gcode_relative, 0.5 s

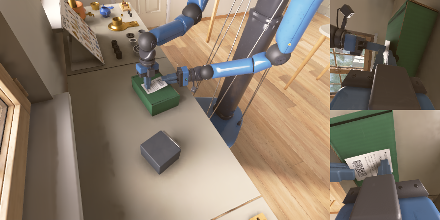R 571 -17 90, 7 9 -99, 100 1 7, 0. L 479 -14 95, 94 -32 -12, -13 0 -99, 14. Base. Camera 857 597 710, -35 -54 -76, -87 50 5

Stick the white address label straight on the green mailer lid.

T1 G91 G1 X0.2 Y0.0 Z2.6
T2 G91 G1 X-33.2 Y8.6 Z5.1 A0.6 B2.4 C1.1 S14.2
